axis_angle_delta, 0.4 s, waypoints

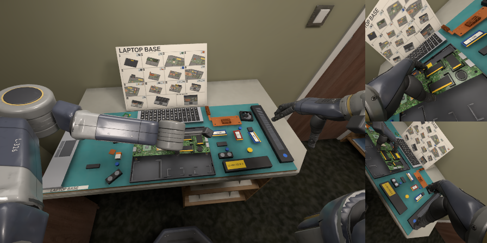R 364 -362 1059, 0 0 -100, 90 44 0, 96, tips 15 -12 123, 21 106 124, 4 106 125, -13 107 122, -28 104 102. L 445 -15 914, -1 0 -100, -100 0 1, 77, tips 15 -2 126, 24 -97 127, 6 -91 126, -10 -43 56, -22 -42 51. Base. Camera 111 -9 1430, 65 -6 -76, -9 -100 0

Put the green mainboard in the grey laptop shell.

right position: 0.0 0.0 0.0; rotation: -1.00 0.06 0.07 0.1; thumb: 0.0 0.0 0.0; index: 0.0 0.0 0.0
left position: 0.1 0.1 -0.1; rotation: -0.06 -0.98 -0.17 0.4; gripper: 6.2; thumb: 0.2 -3.8 -0.4; index: -0.2 2.0 0.2; middle: 0.0 1.4 -0.1; ring: 0.0 0.0 0.0; little: 0.0 0.0 0.0
